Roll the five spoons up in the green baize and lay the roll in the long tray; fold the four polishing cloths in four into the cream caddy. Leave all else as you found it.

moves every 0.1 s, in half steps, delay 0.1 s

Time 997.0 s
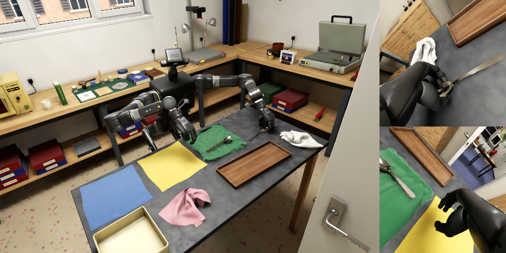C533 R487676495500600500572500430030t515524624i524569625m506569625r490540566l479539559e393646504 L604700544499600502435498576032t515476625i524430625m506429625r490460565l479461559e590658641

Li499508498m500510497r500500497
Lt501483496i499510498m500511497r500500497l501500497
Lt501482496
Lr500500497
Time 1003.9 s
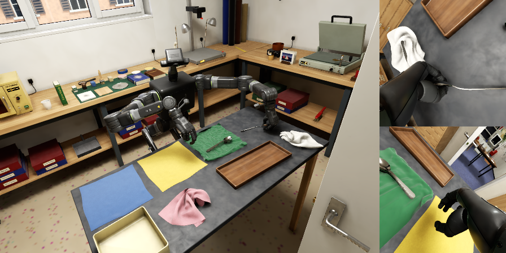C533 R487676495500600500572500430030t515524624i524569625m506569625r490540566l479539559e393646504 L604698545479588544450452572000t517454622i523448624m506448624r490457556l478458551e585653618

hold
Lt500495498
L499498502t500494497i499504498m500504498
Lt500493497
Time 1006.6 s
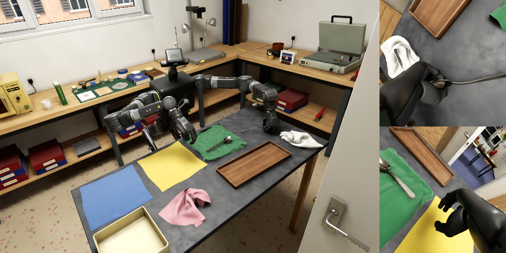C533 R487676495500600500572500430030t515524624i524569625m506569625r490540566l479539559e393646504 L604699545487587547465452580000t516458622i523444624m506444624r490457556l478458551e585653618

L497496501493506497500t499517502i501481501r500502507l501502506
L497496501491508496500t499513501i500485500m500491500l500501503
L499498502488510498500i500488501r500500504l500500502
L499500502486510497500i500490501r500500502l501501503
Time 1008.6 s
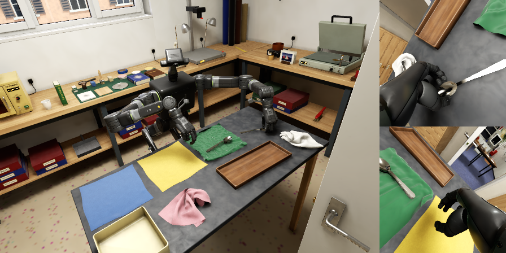C533 R487676495500600500572500430030t515524624i524569625m506569625r490540566l479539559e393646504 L604698544499597524482476595035t515478624i524426626m506429625r490460566l479461560e589657632

Li500502499
Lt500505500i500496499m500495500
L497498501498502499500
L495496502494504500500i500496500
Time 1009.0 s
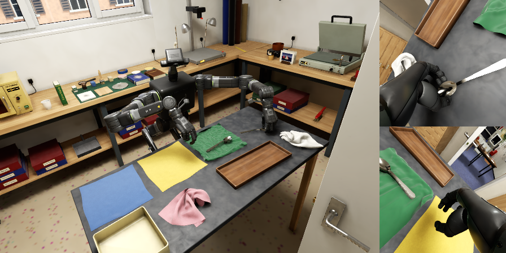C533 R487676495500600500572500430030t515524624i524569625m506569625r490540566l479539559e393646504 L604699544499597524482476595040t515481624i524426625m506426625r490460566l479461560e589657632

L494496504489506500500
L494496504485508499500i500499501
L494498504483510500500
L494500504482510502500
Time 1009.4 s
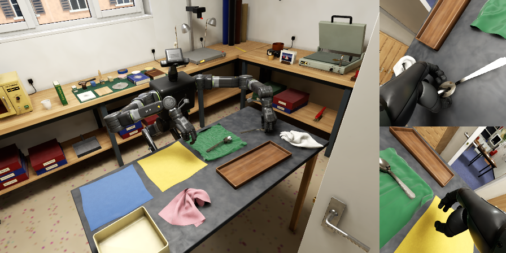C533 R487676495500600500572500430030t515524624i524569625m506569625r490540566l479539559e393646504 L603698544500599517486483598043t515482624i524424625m506424625r490460566l479461560e590658635

L496502505484510503500i500501500
L499500504487508501500
L499500504491506501500
hold
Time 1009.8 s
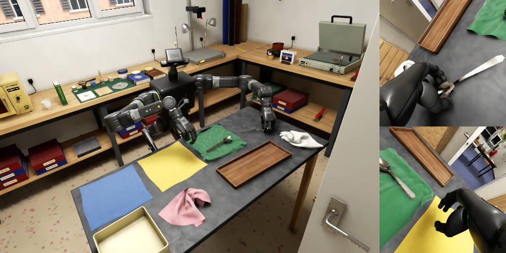C533 R487676495500600500572500430030t515524624i524569625m506569625r490540566l479539559e393646504 L603699545500600507493493600043t515482624i524424626m506424625r490460566l479461560e590661641

hold
L499498502498500499500
hold
hold
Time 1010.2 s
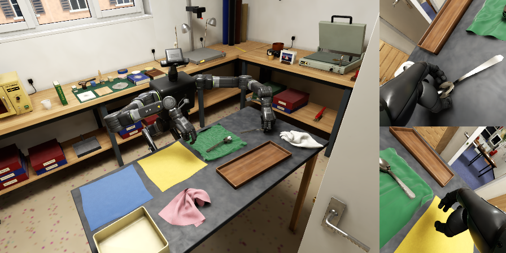C533 R487676495500600500572500430030t515524624i524569625m506569625r490540566l479539559e393646504 L603699545500600505493495600043t515482624i524424626m506424625r490460566l479461560e590661642

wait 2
L499500502
hold
L499502502
hold
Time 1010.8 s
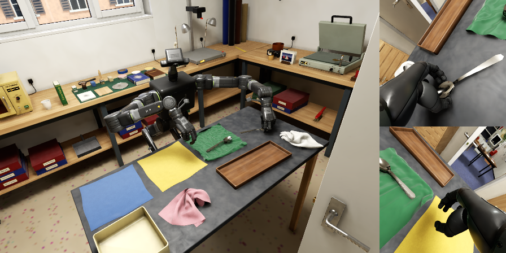C533 R487676495500600500572500430030t515524624i524569625m506569625r490540566l479539559e393646504 L603700545500600505493495600043t515482624i524424626m506424625r490460566l479461560e590661642

L499500502
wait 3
Lt500495501i500505500m500504501
hold
Lt500495500i500506500m500505500
Lt500495500i500506500m500506500
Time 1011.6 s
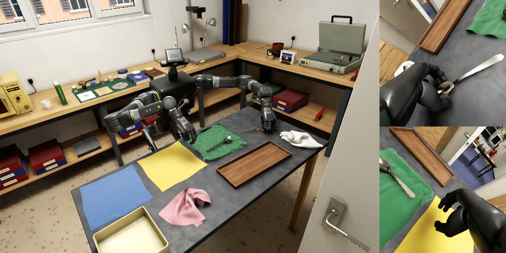C533 R487676495500600500572500430030t515524624i524569625m506569625r490540566l479539559e393646504 L603700545500600505493495600037t515479625i524427626m506427626r490460566l479461560e590661642

Lt500494500i500506500
Lt500499500i500506500m501500500
Lt501492498i499503499m500503498
Lt501484496i499506498m500506497r500500497l500500498
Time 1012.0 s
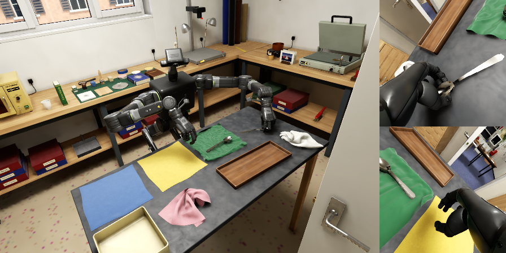C533 R487676495500600500572500430030t515524624i524569625m506569625r490540566l479539559e393646504 L603700545500600505493495600032t515478625i524431626m506430626r490460566l479461560e590661642

Lt502477494i499509497m499510497l501500497
Lt502479494m500509497r500500497
Lt501488496i499507498m500507498r500500497l501499497
Li499506499m500505499r500500497
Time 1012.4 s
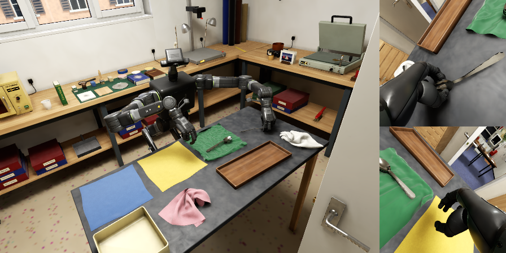C533 R487676495500600500572500430030t515524624i524569625m506569625r490540566l479539559e393646504 L603700545500600505493495600004t517458620i523439623m506438623r490460563l479461557e590662642

Ll500500498
Lt500496500i500504500m500504500r500500497l500500498
Lt500495499i500504499l500500498
Lt501494498i500505499m500504499r500499497l500499498
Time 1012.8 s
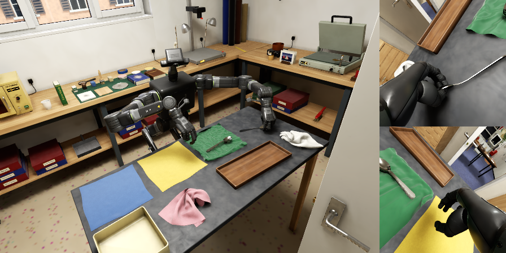C533 R487676495500600500572500430030t515524624i524569625m506569625r490540566l479539559e393646504 L603700545500600505493495600000t516456620i523443623m506442623r490460560l479461554e590661642

Lt501493498i499506499m500505499l500499498
hold
Lt501492497m500506498r500499499l500499499
Lt501491497i499507498m500506498l500499499
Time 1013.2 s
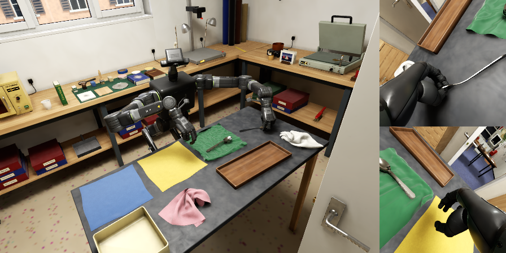C533 R487676495500600500572500430030t515524624i524569625m506569625r490540566l479539559e393646504 L603700545500600505493495600000t516456620i523444624m506443623r490459557l479460552e590661642

Lr499499499
Lt501490497m499506498r499499499
Lt501489496i499507497m499507497
Li499508497r500498499
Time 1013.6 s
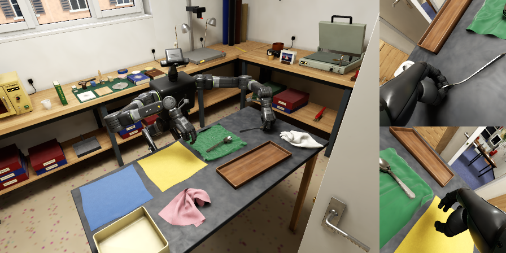C533 R487676495500600500572500430030t515524624i524569625m506569625r490540566l479539559e393646504 L603700545500600505493495600000t516456621i523444625m506444624r490458556l478459551e590661642

hold
Lt501492497i499506498m500505498r500499500
Lt500497499i499502499m500502499r500501500
Lt500501500i500499500m500499500
Lt500501500i500499500m500499500
Lt500502500i500498500m500498500
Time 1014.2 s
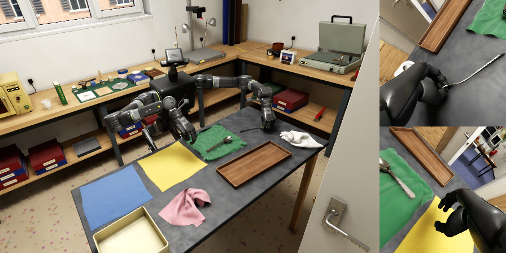C533 R487676495500600500572500430030t515524624i524569625m506569625r490540566l479539559e393646504 L603700545500600505493495600000t516456622i523444625m506443624r490458556l478459551e590661642

hold
hold
hold
hold
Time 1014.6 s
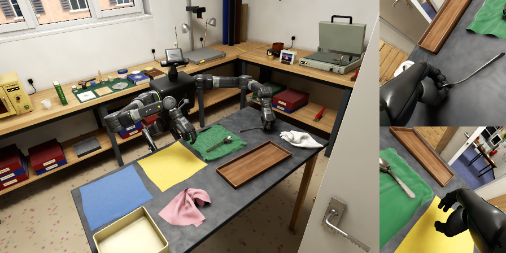C533 R487676495500600500572500430030t515524624i524569625m506569625r490540566l479539559e393646504 L603700545500600505493495600002t516458622i523442625m506441624r490458556l478459551e590661642

Lm500501500
L498496499
L498492499502500501500
L498490499504500500500
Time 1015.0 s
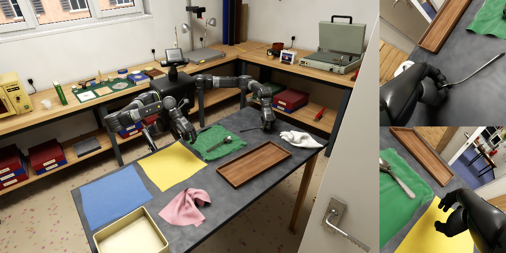C533 R487676495500600500572500430030t515524624i524569625m506569625r490540566l479539559e393646504 L603700545500600505493495600001t516458622i523442625m506442625r490458556l478459551e590661642

L498490499506500500500
L499490497508500501500
L499488497508500501500
L499488497506500500500
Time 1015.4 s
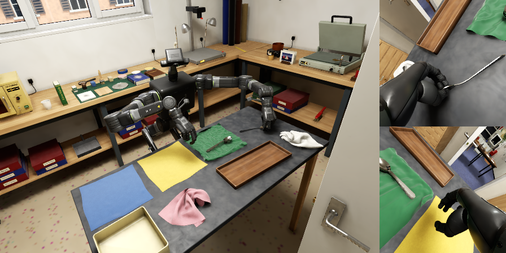C533 R487676495500600500572500430030t515524624i524569625m506569625r490540566l479539559e393646504 L603698544499599510493490599002t516458622i523442625m506442625r490458556l478459551e590660640

L500488500506500500500
L498490499506500500500e498488482
L498490499506500500500e498484482
L498490499506500500500
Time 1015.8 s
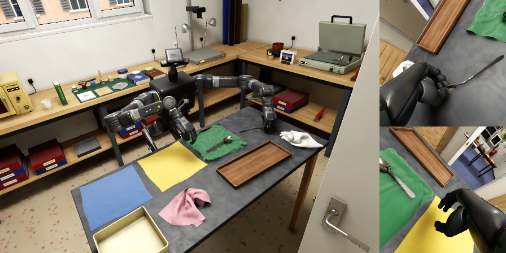C533 R487676495500600500572500430030t515524624i524569625m506569625r490540566l479539559e393646504 L603697544499599515493485599002t516458622i523441625m506442625r490458556l478459551e590659637

L498492499
hold
L500496500
hold
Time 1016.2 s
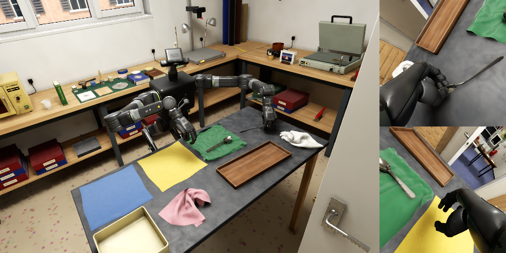C533 R487676495500600500572500430030t515524624i524569625m506569625r490540566l479539559e393646504 L603696544499599517494483598002t516458622i523441625m506442625r490458556l478459551e590657635

L499496502
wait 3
Lt499503503i501503501m500504501r500502510l501502509
hold
Lt499502502i500504500m500504500
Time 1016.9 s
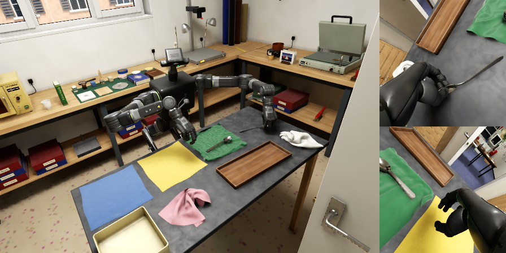C533 R487676495500600500572500430030t515524624i524569625m506569625r490540566l479539559e393646504 L603696544499599517494483598003t516460623i524442626m506443625r490460561l479460555e590657635

Lt499497501i500507500m500500499
Lt500499499i500502499m500501499
Lt501491497i499505498m500505498r500500499l500500499
Lt502482493i498509496m499511497r500500497l500500497
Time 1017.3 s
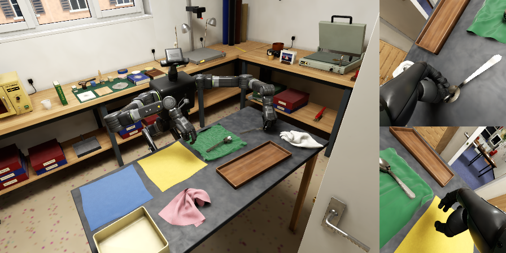C533 R487676495500600500572500430030t515524624i524569625m506569625r490540566l479539559e393646504 L603696544499599517494483598000t515460625i524448626m506445625r490460566l479461560e590657635

Lt502478491i497511496m499512495
Lr500500497
Lt501489496i498506498m500505498r500500497l501499498
Lt500499499i500502499m500501500l501499498
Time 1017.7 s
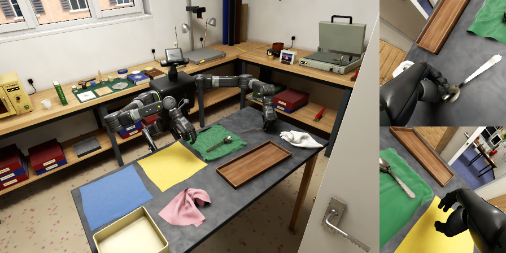C533 R487676495500600500572500430030t515524624i524569625m506569625r490540566l479539559e393646504 L603696544499599517493483598000t515454623i523449625m505450624r490460562l479461557e590657635

Lt500501500i500501500m500499501r500500497l501499498
Lr500499498l500500498
hold
Lr500499500
Li500501499
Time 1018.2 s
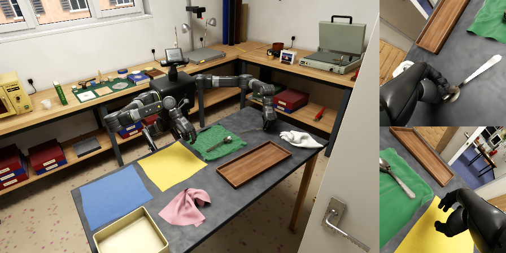C533 R487676495500600500572500430030t515524624i524569625m506569625r490540566l479539559e393646504 L603696544499599517494483598000t515457623i524448626m505449625r490459559l479460554e590657635

Lt500505500i501495500m500494500r500500502l500500501
L499496504500498500500t499517501i501485501m501483501r500500503l500500502
L498496506498496499500t499524501i502479501m501479501r500500504l500501505
L497496507494494498500t500520501i500482500m501481500r500500504
L496496509492494499500i499488499r500500502
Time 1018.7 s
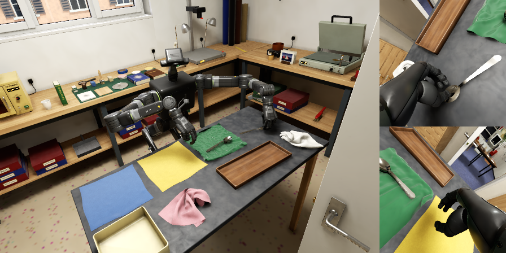C533 R487676495500600500572500430030t515524624i524569625m506569625r490540566l479539559e393646504 L603696544499599517492483598020t514470624i525436626m506435626r490459562l479460556e590657635

L496494511492494499500r500500502
L496494511492492499500l500500501
L496496511494492500500t500501500
L496496509492492499500
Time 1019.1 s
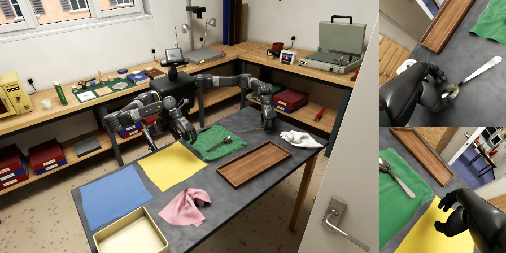C533 R487676495500600500572500430030t515524624i524569625m506569625r490540566l479539559e393646504 L602695546499599511488489599042t515482625i524424626m507424625r490459565l478461559e590657640

L496496509492494499500
L498496510492494499500
L496496509494494500500
L497496507496494499500
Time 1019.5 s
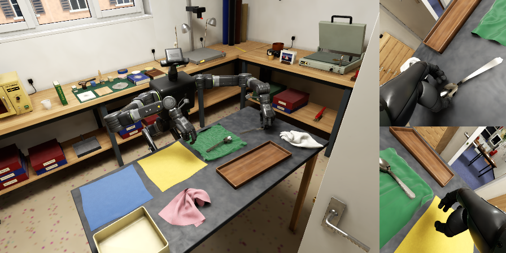C533 R487676495500600500572500430030t515524624i524569625m506569625r490540566l479539559e393646504 L602695547499600506483494598043t515482625i524424626m507424625r490459566l478461560e590658645

hold
hold
hold
hold
hold
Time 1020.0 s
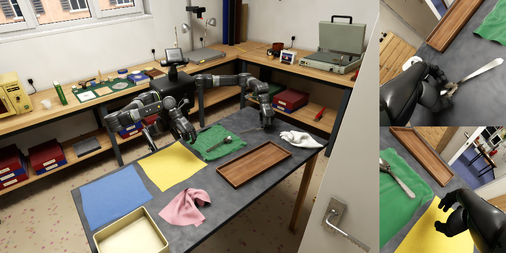C533 R487676495500600500572500430030t515524624i524569625m506569625r490540566l479539559e393646504 L602695548499600504480496598043t515482625i524424626m507424625r490459566l478461560e590658646

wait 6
L497500501
L497504501
L497508501
L499510504
L499510504
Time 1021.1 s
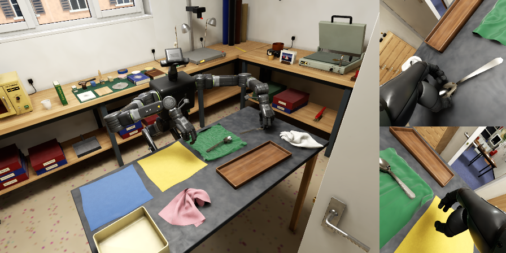C533 R487676495500600500572500430030t515524624i524569625m506569625r490540566l479539559e393646504 L602696548499600504480496598043t515482625i524424626m507424625r490459566l478461560e590659646

L497510501
L497510501
L497510501
L497508501498500499500
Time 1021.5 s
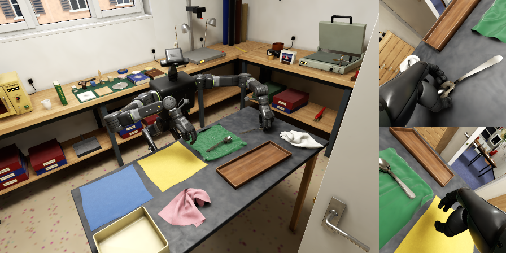C533 R487676495500600500572500430030t515524624i524569625m506569625r490540566l479539559e393646504 L602698548499600504481496598043t515482625i524424626m507424625r490459566l478461560e590660647

L497506501
hold
L499500502
hold
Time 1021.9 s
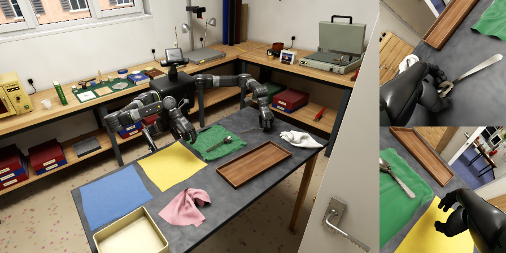C533 R487676495500600500572500430030t515524624i524569625m506569625r490540566l479539559e393646504 L602700548499600504481496598043t515482625i524424626m507424625r490459566l478461560e590660647

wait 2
Lt500494500i500505500m500505500
hold
Li500505500m500505500
Lt500495500i500506500m500505500
Lt500500499m499500500
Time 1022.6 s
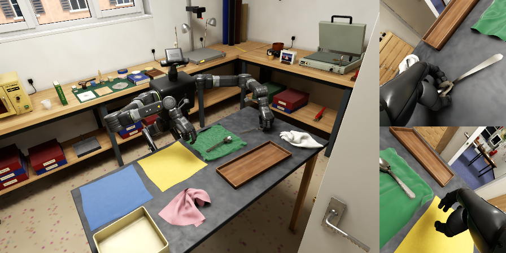C533 R487676495500600500572500430030t515524624i524569625m506569625r490540566l479539559e393646504 L602700548499600504481496598034t515478625i524429626m507428625r490459566l478461560e590660647

Lt500499500i500501500m500501500
Lt501491498i499503499m500504499l501500499
Lt502482496i499506498m500508497r500500497l501500497
Lt502477494i499509497m500510496
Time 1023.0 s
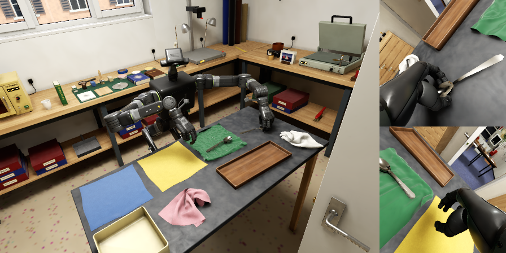C533 R487676495500600500572500430030t515524624i524569625m506569625r490540566l479539559e393646504 L602700548499600504480496598033t515478625i524431626m506429626r490459566l478461559e590660647

Lt502479495i499509498
Li499507499m500506499r500500497l501500498
Lt500495499i500505500m500504500l501500498
Lt498515505i501495502m500495503r499500500l500500499
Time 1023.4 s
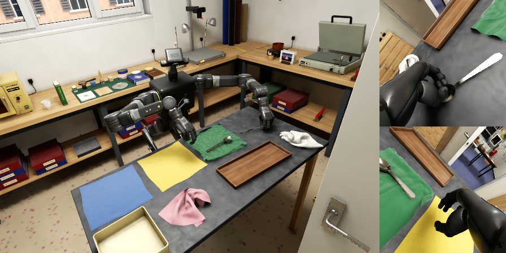C533 R487676495500600500572500430030t515524624i524569625m506569625r490540566l479539559e393646504 L602700548499600504481496598002t517457620i523440623m506439622r491459562l479461556e590660647

Lt498510505i501496502m500499503r499500505l499500504
Lt499513504i501495502m500500503
Lr500500504
Li500499500m500505500
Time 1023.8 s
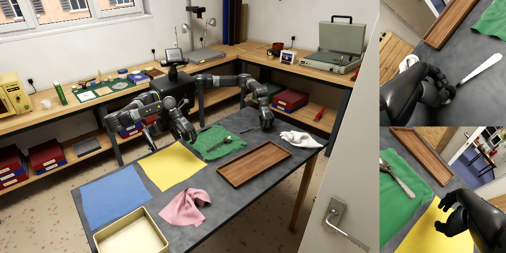C533 R487676495500600500572500430030t515524624i524569625m506569625r490540566l479539559e393646504 L602700548499600504481496598014t515467624i524437625m506438625r490460565l478461559e590660647

Lm500506500
Lt500501500m500506499
Lm500506500
Lt500498500i500502500m500501500
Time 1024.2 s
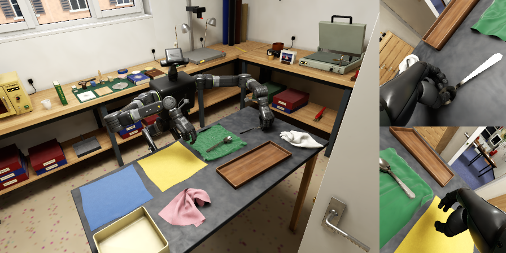C533 R487676495500600500572500430030t515524624i524569625m506569625r490540566l479539559e393646504 L602700548499600504481496598014t515470624i524436625m506445625r490460566l478461560e590660647

Lt501491498i499505499m500503498r500500498l501500499
Lt501484495i499508497m499506496r500500497l501500497
Lt501486496i499507498
Lt501489497r500500497
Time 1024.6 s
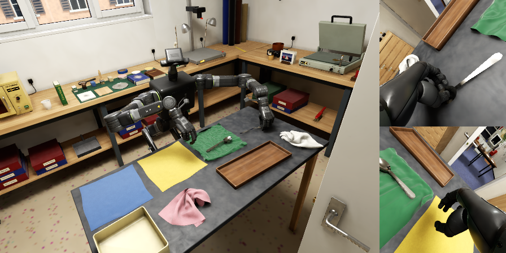C533 R487676495500600500572500430030t515524624i524569625m506569625r490540566l479539559e393646504 L602700548499600504481496598005t515464623i523440624m506447624r490460565l479461558e590660647

Lt501491497i500503500m500507497r500500497l501499498
Lt501490496i500503499m500508496l501499498
Lt501489496m500509496r500500497l500499498
Lt501486494i499505498m499511494l500500498
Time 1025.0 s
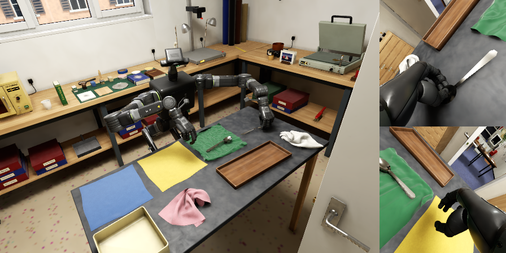C533 R487676495500600500572500430030t515524624i524569625m506569625r490540566l479539559e393646504 L602700548499600504480496598000t516460622i523444624m506448624r490460561l479460555e590660647

Lt501485494r500499497l500500498
L497498501t501483493i499506498m498513493l500499498
L497496501r500499497l500499498
Li499506498
